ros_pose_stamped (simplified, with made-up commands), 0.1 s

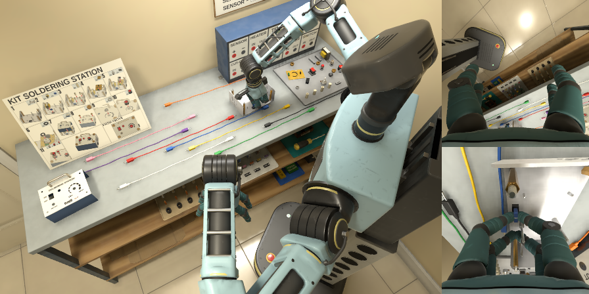R 428 -300 31, -10 -19 -98, 85 -52 1, 0, tips 18 -7 130, 19 9 131, -19 5 130, -19 -5 130. L 298 244 216, 0 0 -100, 94 35 1, 112, tips 19 66 131, 19 -66 131, -19 -66 131, -19 66 131. Base. Camera 138 479 963, 29 -46 -84, -88 -47 -5
right_pose: {position: {x: 0.4284, y: -0.3001, z: 0.0309}, orientation: {x: 0.868, y: 0.484, z: -0.091, w: 0.060}}
right_gripper: {position: 0.0000}
right_thumb: {thumb_x: 0.0182, thumb_y: -0.0069, thumb_z: 0.1299}
right_index: {index_x: 0.0186, index_y: 0.0086, index_z: 0.1305}
right_middle: {middle_x: -0.0186, middle_y: 0.0049, middle_z: 0.1298}
right_ring: {ring_x: -0.0186, ring_y: -0.0048, ring_z: 0.1298}
left_pose: {position: {x: 0.2979, y: 0.2442, z: 0.2165}, orientation: {x: 0.571, y: 0.821, z: 0.003, w: 0.001}}
left_gripper: {position: 0.1117}
left_thumb: {thumb_x: 0.0186, thumb_y: 0.0661, thumb_z: 0.1311}
left_index: {index_x: 0.0186, index_y: -0.0661, index_z: 0.1310}
left_middle: {middle_x: -0.0186, middle_y: -0.0661, middle_z: 0.1310}
left_ring: {ring_x: -0.0186, ring_y: 0.0661, ring_z: 0.1310}
base: {forward: 0.0000, left: 0.0000, turn_left: 0.000}

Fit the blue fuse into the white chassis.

right_pose: {position: {x: 0.4282, y: -0.3004, z: 0.0313}, orientation: {x: 0.868, y: 0.484, z: -0.094, w: 0.061}}
right_gripper: {position: 0.0031}
right_thumb: {thumb_x: 0.0182, thumb_y: -0.0099, thumb_z: 0.1299}
right_index: {index_x: 0.0186, index_y: 0.0116, index_z: 0.1305}
right_middle: {middle_x: -0.0186, middle_y: 0.0078, middle_z: 0.1298}
right_ring: {ring_x: -0.0186, ring_y: -0.0078, ring_z: 0.1298}
left_pose: {position: {x: 0.2981, y: 0.2444, z: 0.2162}, orientation: {x: 0.571, y: 0.821, z: 0.003, w: 0.000}}
base: {forward: 0.0000, left: -0.0001, turn_left: 0.000}
